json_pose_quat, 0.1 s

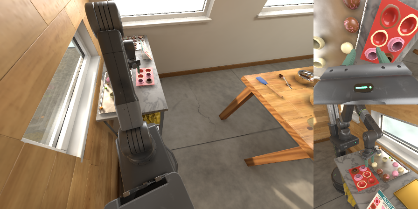R 641 -125 86, 0 0 -100, 16 -99 0, 62. Base. Camera -101 -27 692, 52 -21 -83, -37 -93 0
{"arm": {"position": [0.641, -0.125, 0.086], "rotation": [0.001, 0.997, 0.078, 0.002], "gripper": 0.062}, "base": [0.000, 0.000, 0.000]}

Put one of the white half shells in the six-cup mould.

{"arm": {"position": [0.639, -0.072, 0.086], "rotation": [-0.001, 0.997, 0.078, 0.002]}}
